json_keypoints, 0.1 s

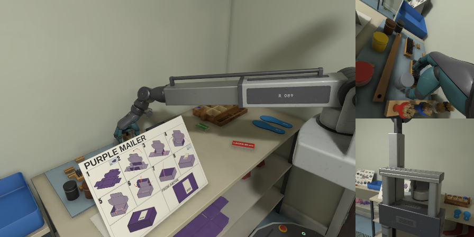R 760 454 100, -1 0 -100, 38 92 -1, 55, tips 15 12 122, 24 82 123, 6 83 122, -8 31 78, -18 32 70. Base. Camera -63 892 675, 66 -60 -46, -68 -73 -2
{"arm": {"points": [760.3, 454.9, 220.1, 745.2, 419.7, 100.3, 773.9, 489.2, 99.9], "thumb": [14.8, 12.5, 121.8], "index": [24.1, 82.4, 122.8], "middle": [6.0, 82.7, 122.4], "ring": [-8.3, 31.4, 78.4], "little": [-18.2, 32.1, 70.4]}, "base": [0.0, 0.0, 0.000]}

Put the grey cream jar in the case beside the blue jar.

{"arm": {"points": [759.6, 455.2, 203.2, 744.1, 419.2, 83.4, 773.5, 490.4, 83.0], "thumb": [14.8, 11.3, 121.8], "index": [24.0, 83.5, 122.8], "middle": [6.0, 83.8, 122.4], "ring": [-8.3, 31.4, 78.1], "little": [-18.0, 32.5, 70.2]}, "base": [0.0, -0.3, 0.000]}
